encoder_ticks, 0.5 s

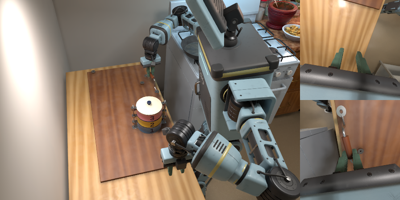R joints 86 75 -91 129 79 -81 -54, 322 -332 119, 0 1 -100, 94 33 1, 15. L joints 95 93 -73 131 99 -100 -42, 274 422 261, -1 0 -100, -99 -17 1, 35. Torso joints 511. Base. Camera 402 922 1097, -5 -72 -69, -100 6 0
3030,2898,1013,3517,2945,1123,1430,15,3131,3109,1222,3536,3177,907,1569,35,511,0,0,2048

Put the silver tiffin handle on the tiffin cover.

3136,2651,1038,3517,3044,1028,1217,7,3132,3110,1223,3536,3178,907,1568,35,510,0,0,2048
